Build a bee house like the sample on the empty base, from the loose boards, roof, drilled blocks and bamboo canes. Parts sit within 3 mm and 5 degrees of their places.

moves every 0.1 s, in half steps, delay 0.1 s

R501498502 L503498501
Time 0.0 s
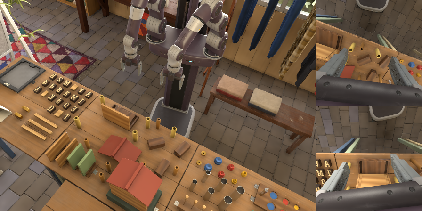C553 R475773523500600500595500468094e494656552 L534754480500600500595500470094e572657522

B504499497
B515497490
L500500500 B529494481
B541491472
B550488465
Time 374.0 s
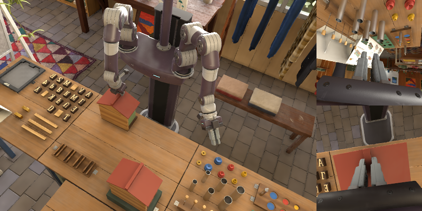C553 R462783488514594531588502453014e459667500 L589769399527564428594500535014e565667465

hold
hold
R498490501
R498482501
R500484503
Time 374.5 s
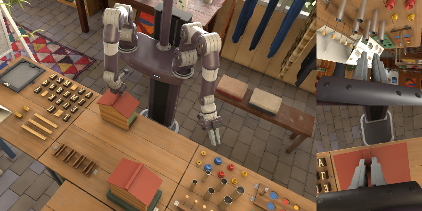C553 R462782488514594531588502453014e459666501 L589769399527564428594500535014e565667465

hold
hold
hold
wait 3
R501496504
hold
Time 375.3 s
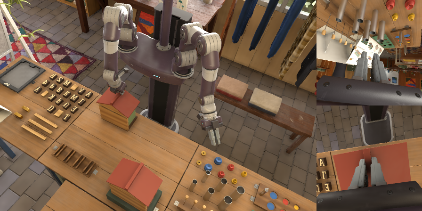C553 R462781488514594530588502453014e459665501 L589769399527564428594500535014e565667465

hold
hold
R502496506493500501500
R506494511488498502500
R510492515485498504500
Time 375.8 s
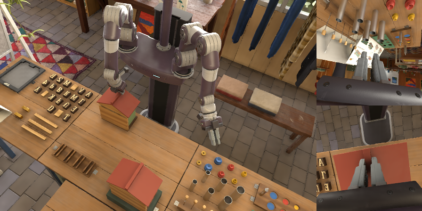C553 R463781489514595527589500454014e460664504 L589769399527564428594500535014e565667465

R508494517487498503500
hold
R501496504497500500500
hold
hold
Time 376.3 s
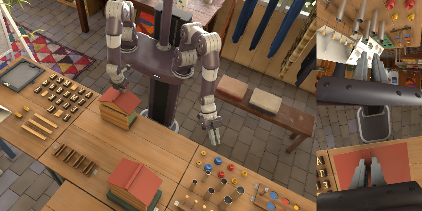C553 R464780491512597521589498454014e461661507 L589769399527564428594500535014e565667465

R498498501
R498502501
R500506503
R500508503
R500508503
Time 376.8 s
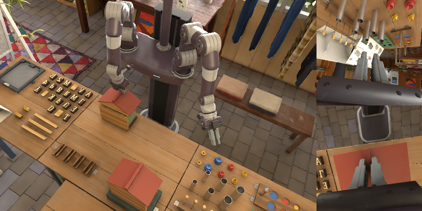C553 R464782491512597521589499454014e461663506 L589769399527564428594500535014e565667465

R500510503
R500496503
hold
hold
hold
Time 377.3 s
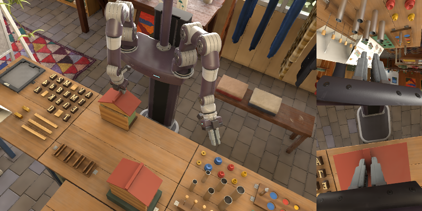C553 R464782491512597521589498454014e461663505 L589769399527564428594500535014e565667465

hold
hold
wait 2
R497498503
R493498503
R493498503
